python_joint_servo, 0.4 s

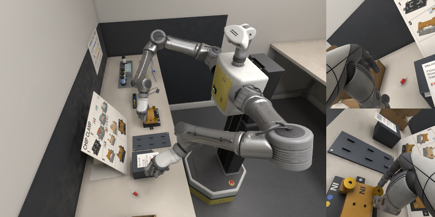R joints 98 47 -114 95 -50 21 144, 587 -8 54, 0 0 -100, 30 95 0, 11, tips 16 33 132, 17 71 134, 7 49 67, -11 47 60. L joints 113 95 -122 128 -144 58 -82, 565 419 143, 32 11 -94, -89 -32 -34, 34, tips 14 -16 125, 16 -86 127, 7 -47 80, -11 -43 71. Torso joints 727. Base. Camera 571 818 891, -9 -73 -67, -99 14 -2
right.servo_j([1.710, 0.817, -1.987, 1.653, -0.865, 0.358, 2.520])
right.gripper.move(0.011)
right.move_thumb(0.016, 0.033, 0.132)
right.move_index(0.017, 0.071, 0.134)
right.move_middle(0.007, 0.049, 0.067)
right.move_ring(-0.011, 0.047, 0.060)
left.servo_j([1.973, 1.662, -2.129, 2.235, -2.515, 1.006, -1.432])
left.gripper.move(0.034)
left.move_thumb(0.014, -0.016, 0.125)
left.move_index(0.016, -0.086, 0.127)
left.move_middle(0.007, -0.047, 0.080)
left.move_ring(-0.011, -0.043, 0.071)
torso.move(0.727)
base.move(0.000, 0.000, 0.000)

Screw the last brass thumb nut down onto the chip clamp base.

right.servo_j([1.493, 0.712, -1.676, 1.345, -0.723, 0.992, 1.691])
right.gripper.move(0.000)
right.move_thumb(0.015, 0.033, 0.133)
right.move_index(0.017, 0.068, 0.134)
right.move_middle(0.007, 0.047, 0.079)
right.move_ring(-0.011, 0.043, 0.071)
left.servo_j([1.973, 1.664, -2.130, 2.235, -2.516, 1.005, -1.433])
left.move_thumb(0.013, -0.015, 0.125)
left.move_index(0.016, -0.085, 0.126)
left.move_ring(-0.011, -0.043, 0.070)
